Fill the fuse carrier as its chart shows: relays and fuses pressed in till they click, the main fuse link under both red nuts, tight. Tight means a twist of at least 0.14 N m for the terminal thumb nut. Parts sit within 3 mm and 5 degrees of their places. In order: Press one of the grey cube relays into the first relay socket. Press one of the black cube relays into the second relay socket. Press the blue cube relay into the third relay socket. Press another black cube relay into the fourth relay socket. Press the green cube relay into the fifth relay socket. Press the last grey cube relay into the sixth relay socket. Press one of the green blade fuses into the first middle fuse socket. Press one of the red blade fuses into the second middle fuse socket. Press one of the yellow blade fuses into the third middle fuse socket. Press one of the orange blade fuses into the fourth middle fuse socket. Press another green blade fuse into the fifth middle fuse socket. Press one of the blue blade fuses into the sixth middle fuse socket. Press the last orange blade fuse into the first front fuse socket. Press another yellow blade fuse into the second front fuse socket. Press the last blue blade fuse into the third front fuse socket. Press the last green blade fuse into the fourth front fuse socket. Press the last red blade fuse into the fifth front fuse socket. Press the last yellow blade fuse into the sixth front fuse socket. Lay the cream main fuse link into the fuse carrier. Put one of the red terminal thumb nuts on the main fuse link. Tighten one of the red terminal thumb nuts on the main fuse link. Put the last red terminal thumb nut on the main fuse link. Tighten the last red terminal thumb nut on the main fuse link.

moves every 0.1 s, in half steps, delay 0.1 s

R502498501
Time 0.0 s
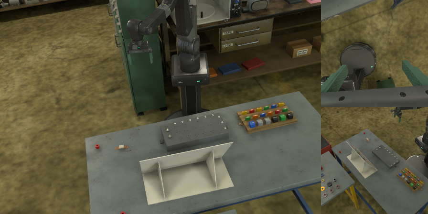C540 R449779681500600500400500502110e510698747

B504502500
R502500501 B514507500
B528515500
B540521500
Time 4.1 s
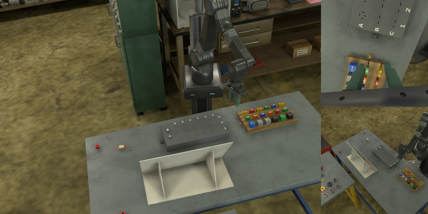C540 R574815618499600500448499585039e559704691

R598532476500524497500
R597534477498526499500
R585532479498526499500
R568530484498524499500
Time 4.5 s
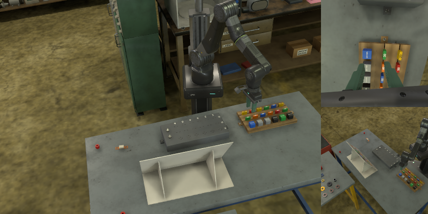C540 R598823612499600500467500594039e571711683

R541526490500514497500
R519520497
R506510499
hold
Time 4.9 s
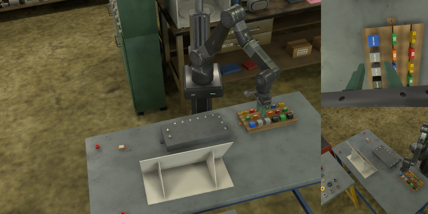C540 R609829609500600500478500598039e578716678

R499498502500500500500
hold
hold
hold
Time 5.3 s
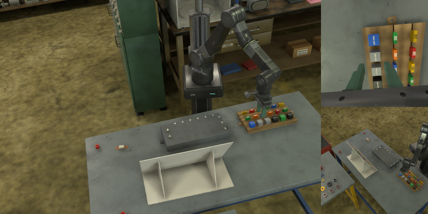C540 R609829609500600500478500598039e579717678

hold
R495496504
hold
hold
R498498503
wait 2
R498516503
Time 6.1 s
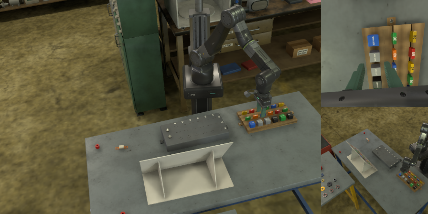C540 R609829609500600500478500598039e578716678

R498534503
R498552503
R499558502
R499556502
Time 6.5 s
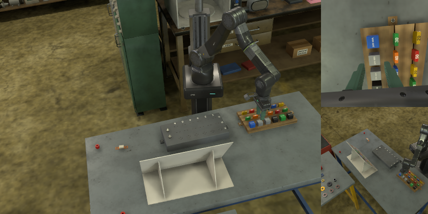C540 R609834610500600500478500598039e580719676

R498546503
R498532503
R498520503
R499508502
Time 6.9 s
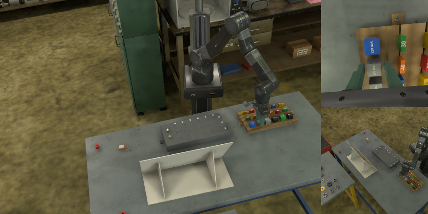C540 R609846610500600500478500598039e583723671

hold
hold
R499498502500500500461
hold
hold
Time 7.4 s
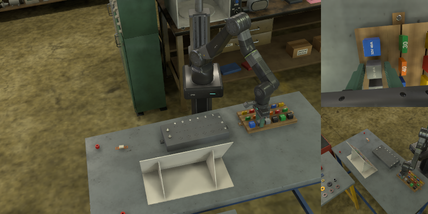C540 R609848610500600500478500598039e584724671

hold
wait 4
R499480502
R498460503
R496436502
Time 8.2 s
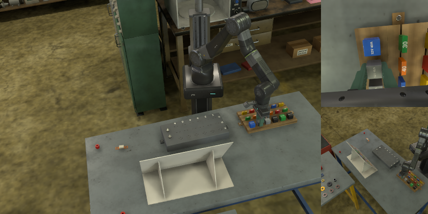C540 R609847610500600500478500598026e584723671

R490422500
R466424496
R438440491
R417464486
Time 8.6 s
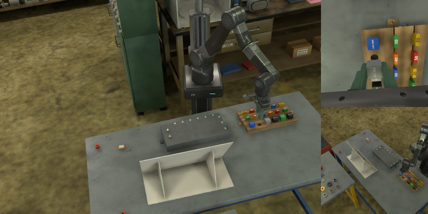C540 R606832609500600500478500598026e578717677

R408484482
R403496481
R403498481
R402498483
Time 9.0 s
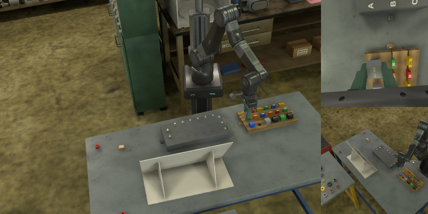C540 R590827606500600500478500598026e568713677

R404498484
R404500484
R407506483
R420518485
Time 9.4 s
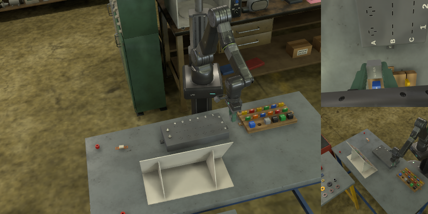C540 R567827601500600500478500598026e559713674

R438528488
R465530495499500502500
R486526500
R498514503
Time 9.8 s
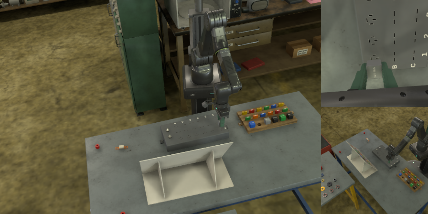C540 R554832598500600500478500598026e554715669

hold
hold
hold
hold
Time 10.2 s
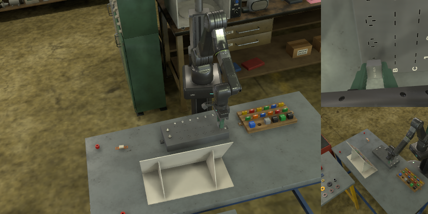C540 R553835598500600500478500598026e554715668

hold
R500500500
R502500501
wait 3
R499504502
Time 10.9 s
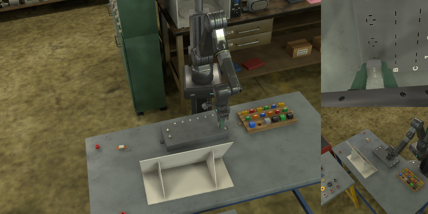C540 R554835598500600500478500598026e554716668

R499510502
R498510503
R498508503
R499506502
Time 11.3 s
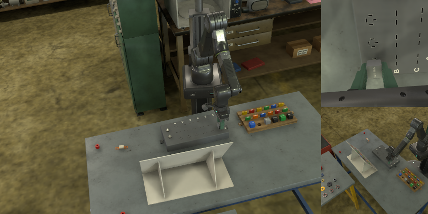C540 R554837598500600500478500598026e555716667

R499506502
R499506502
R499506502
R499504502
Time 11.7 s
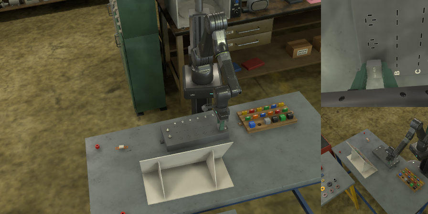C540 R553838598500600500478500598026e555717666

R499502502
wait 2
R499506502
R499512502
R499516502
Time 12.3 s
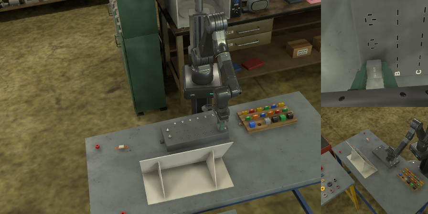C540 R554839598500600500478500598026e555717666

R499518502
R499520502
R499518502
R499514502
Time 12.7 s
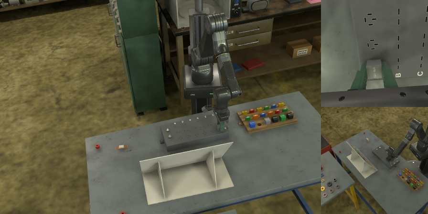C540 R554841598500600500478500598026e555718665

R499512502
R499504502
R499496502
R499494502
hold
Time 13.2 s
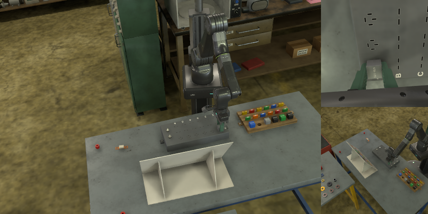C540 R554841598500600500478500598026e555718665

hold
R499494502500500500514
R499494502500500500512
hold
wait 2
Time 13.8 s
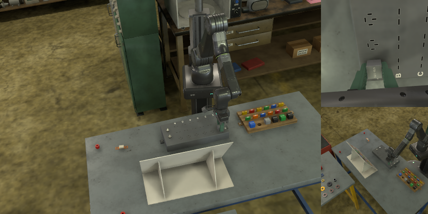C540 R553841598500600500478500598037e555718665

hold
hold
hold
R500478503
R505456503
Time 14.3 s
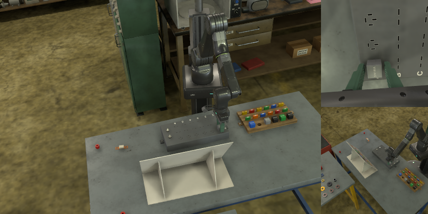C540 R553840598500600500478499598038e555718665

R527442507
R554442513
R579460519
R596482523
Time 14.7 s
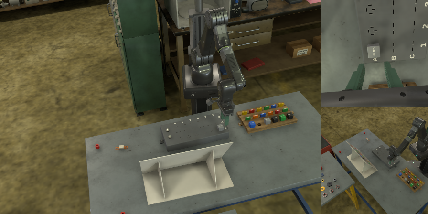C540 R559830599500600500478500598038e556713672

R603496523
R604498522
R603498523
R603498523
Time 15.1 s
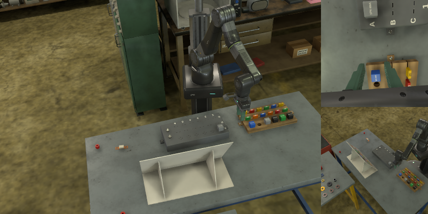C540 R584827604499600500478500598038e565713676

R602498525
R602500525
R603500523
R603500523
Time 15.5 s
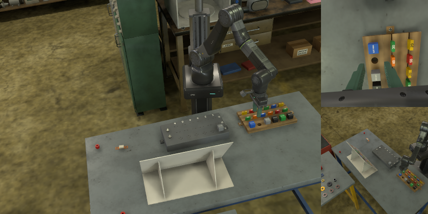C540 R603827609499600500478500598038e575715679

R600506524
R594516522
R572536516
R544550511
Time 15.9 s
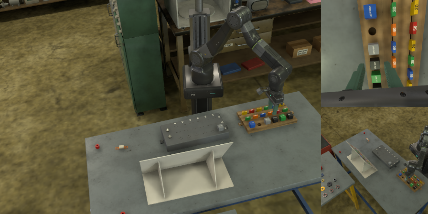C540 R625829613499600500478500598038e586719680

R517546507
R502530504
R497514500
hold
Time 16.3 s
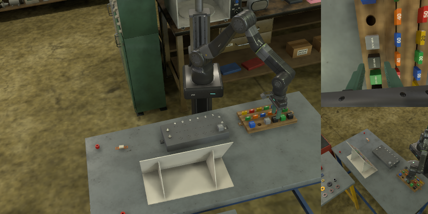C540 R631839615499600500478499598038e592724677

hold
R498498503
R498500503
R499510502
R499522502
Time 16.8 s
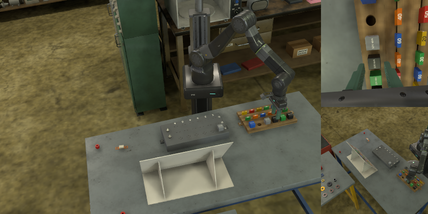C540 R631840615500600500478500598038e592724677

R499528502
R496528502
R496522502
R498518503
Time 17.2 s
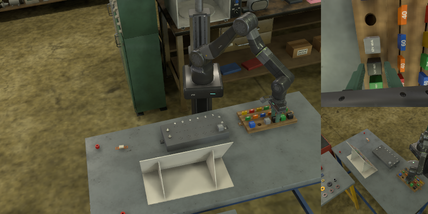C540 R631846615500600500478500598038e594727675

R499508502
hold
hold
R499498502498500499461
hold
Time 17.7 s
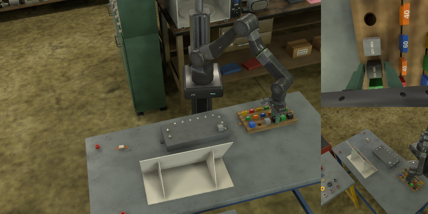C540 R631848615500600500478500598038e595728674

hold
hold
hold
hold
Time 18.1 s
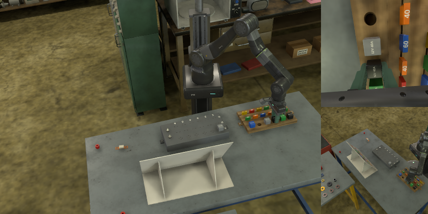C540 R631848615500600500478500598026e595728674

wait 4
R496498502
hold
hold
hold
R498480503
R498460503
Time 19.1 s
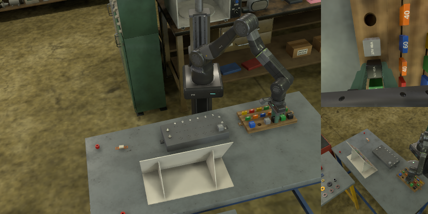C540 R631848615500600500478500598026e595728674

R498436503
R493422500
R466424493
R435440489
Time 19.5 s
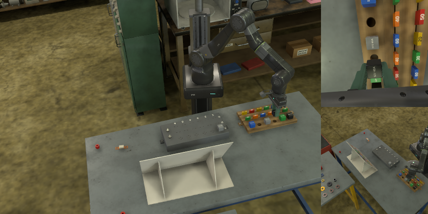C540 R630834614500600499478501598026e590722678

R412464482
R403484481
R401496482
R399498483
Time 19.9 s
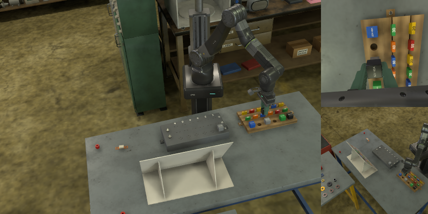C540 R611827610501600500478500598026e580716680

R399498480
R399498480
R399498480
R398496482
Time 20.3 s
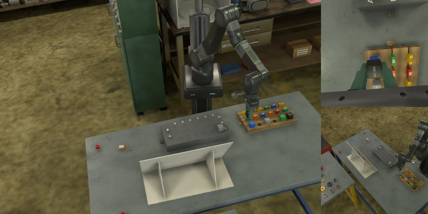C540 R590828606501600500478500598026e570713678

R399498483
R401498482
R401498482
R399498480
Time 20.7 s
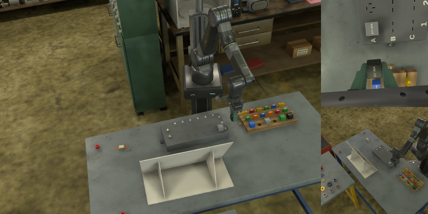C540 R571827602501600500478500598026e561712675

R401502482
R405508482
R420524485
R442536489
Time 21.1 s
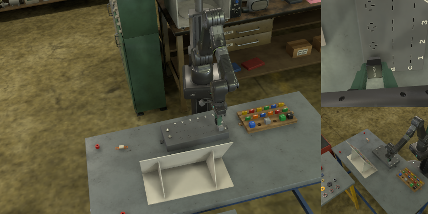C540 R548829597501600500478500598026e552713671

R469538495
R490528500
R500514503
hold
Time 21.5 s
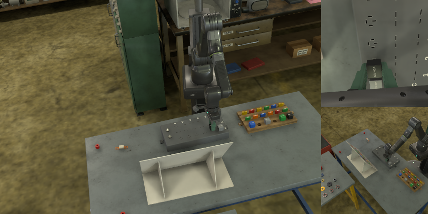C540 R542836596500600500478500598026e549716666

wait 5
R502498501
hold
hold
hold
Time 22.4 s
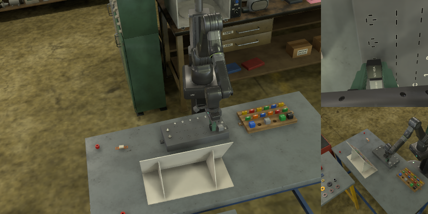C540 R543836596500600500478500598026e549717666

R500502503
R500506503
R500508503
R500506503
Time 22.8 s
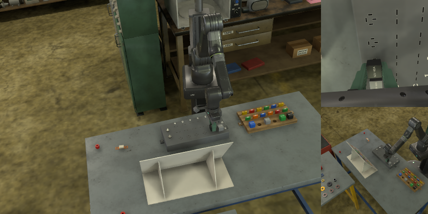C540 R543837596500600500478500598026e549717665

R500506503
R499506502
R499506502
hold
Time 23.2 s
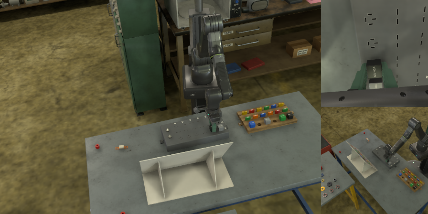C540 R543839596500600500478500598026e550718664

hold
R500506503
R500512503
R500516503
R499518502
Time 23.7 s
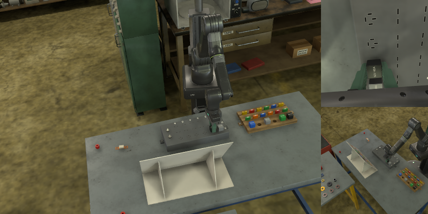C540 R543839596500600500478500598026e550718664

R499520502
R499520502
hold
R500512503
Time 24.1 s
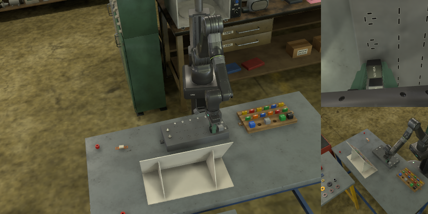C540 R543841596500600500478500598026e550719663

R500504503
R500496503
R500494503
hold
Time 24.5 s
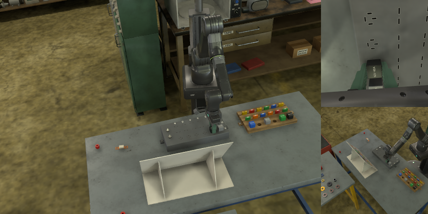C540 R543841596500600500478500598026e550719663

hold
R500494503500500500514
R500494503500500500512
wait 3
R499500502
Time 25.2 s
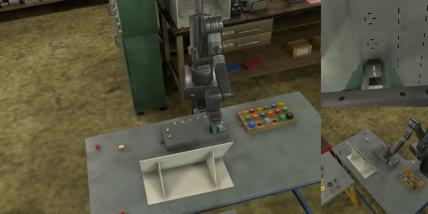C540 R543840596500600500478500598038e550718664

hold
hold
hold
R499478502
R505456503
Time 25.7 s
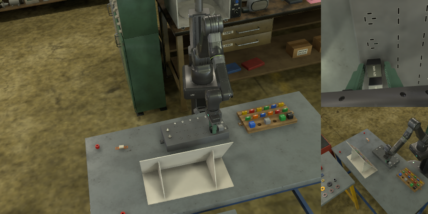C540 R543840596500600500478500598038e550718664

R529442508
R554442513
R581460517
R597482522
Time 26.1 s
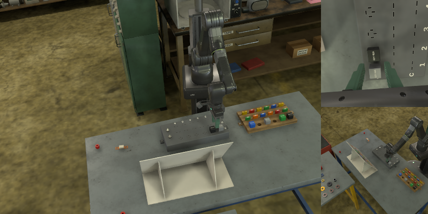C540 R549830597500600500478500598038e552714670

R604494522
R604498522
R604500522
R603500523
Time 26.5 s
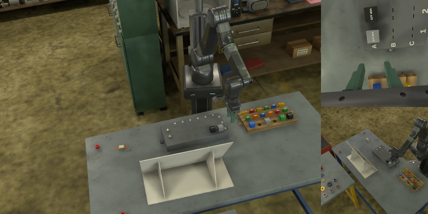C540 R570827601500600500478500598038e561713675

R603506523
R597518522
R572536516
R541550511
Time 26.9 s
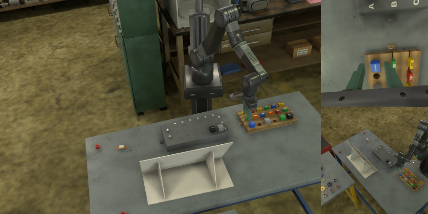C540 R593829606499600500478500598038e571714676

R517546507
R503532502
R499514502
hold
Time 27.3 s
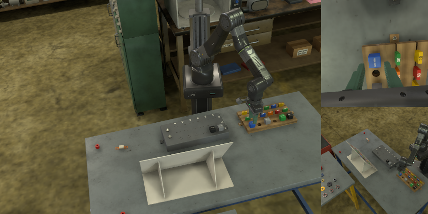C540 R599838607500600500478500598038e576718673

R498498503
hold
hold
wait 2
R496498502
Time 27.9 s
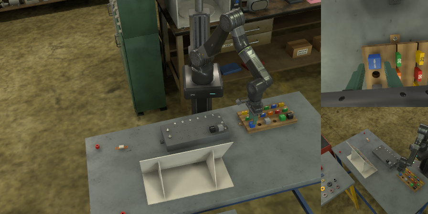C540 R598839607500600500478500598038e576719673

hold
hold
hold
R499510502
R499522502
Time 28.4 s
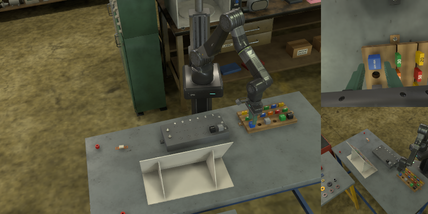C540 R598840607500600500478500598038e576719673

R499528502
R498528503
R498524503
R498518503
